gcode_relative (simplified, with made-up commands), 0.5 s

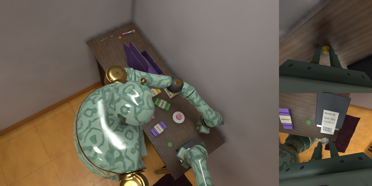R 362 -178 160, 0 0 -100, 71 -71 0, 23. L 569 -6 13, 0 0 -100, -41 -91 0, 28. Base. Camera 39 -197 1200, 15 38 -91, 98 -19 8

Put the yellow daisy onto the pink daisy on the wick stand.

T1 G91 G1 X0.0 Y0.0 Z0.0 A0.0 B0.0 C0.0 S17.3
T2 G91 G1 X-26.0 Y24.3 Z43.7 A0.1 B0.0 C0.7 S24.7
